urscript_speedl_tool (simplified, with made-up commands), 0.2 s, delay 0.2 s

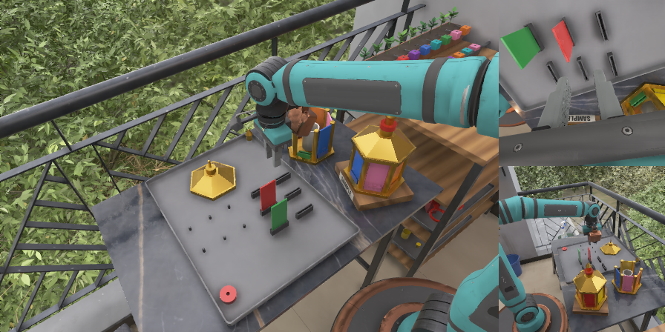R 19 569 594, 1 100 1, -43 0 90, 28. Camera 1479, -5 71 71, 100 8 0

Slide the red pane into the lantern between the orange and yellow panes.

speedl(in_tool([0.020, -0.009, 0.078, -0.01, 0.02, -0.11]), a=5)
rq_move(190)
